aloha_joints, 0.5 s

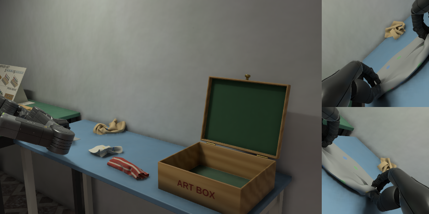R joints 71 35 -76 119 16 -82 71, 538 -73 34, 30 0 -95, 94 14 30, 0, tips 17 45 121, 24 60 125, 6 59 125, -10 42 56, -22 42 51. L joints 104 43 -113 122 22 -67 94, 538 124 35, 31 0 -95, -94 14 -30, 0, tips 17 -46 121, 23 -59 125, 5 -55 124, -10 -43 56, -22 -42 51. Torso joints 173. Base. Camera -429 -1535 615, 75 62 -25, 64 -77 -1
[1.807, 0.742, -1.969, 2.133, 0.385, -1.175, 1.646, 0.00, 0.017, -0.046, 0.121, 0.023, -0.059, 0.125, 0.005, -0.055, 0.124, -0.010, -0.043, 0.056, -0.022, -0.042, 0.051, 1.243, 0.609, -1.319, 2.081, 0.274, -1.430, 1.235, 0.00, 0.017, 0.045, 0.121, 0.024, 0.060, 0.125, 0.006, 0.059, 0.125, -0.010, 0.042, 0.056, -0.022, 0.042, 0.051, 0.173, 0.000, 0.000, 0.000]

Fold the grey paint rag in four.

[1.800, 0.744, -1.970, 2.135, 0.404, -1.172, 1.641, 0.00, 0.018, -0.057, 0.116, 0.022, -0.051, 0.122, 0.005, -0.049, 0.121, -0.011, -0.042, 0.056, -0.021, -0.042, 0.051, 1.239, 0.607, -1.317, 2.083, 0.299, -1.440, 1.231, 0.01, 0.017, 0.055, 0.117, 0.022, 0.051, 0.121, 0.005, 0.052, 0.121, -0.011, 0.042, 0.056, -0.021, 0.041, 0.051, 0.173, 0.000, 0.000, 0.000]
